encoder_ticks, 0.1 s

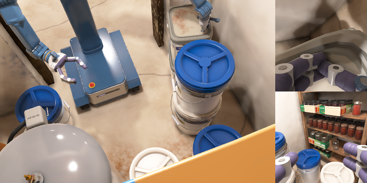R joints 121 0 121 140 -79 -91, 588 -79 967, 75 63 -19, 65 -76 0, 66, tips 0 -42 146, 12 40 146, -12 40 146. L joints 91 51 58 141 34 -61, 368 689 697, -23 28 -93, 69 -63 -35, 0, tips 0 4 140, 12 -1 145, -12 1 143. Torso joints 736. Camera 1345 49 2024, -47 8 -88, 33 94 -9
3424,2052,3421,3637,1146,1015,66,0,-42,146,12,40,146,-12,40,146,3088,2625,2705,3656,2440,1353,0,0,4,140,12,-1,145,-12,1,143,736

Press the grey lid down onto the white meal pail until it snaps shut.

3425,2050,3422,3638,1146,1015,65,0,-42,146,12,41,147,-12,41,147,3103,2634,2720,3632,2439,1365,0,0,10,143,12,-5,147,-12,-5,146,736
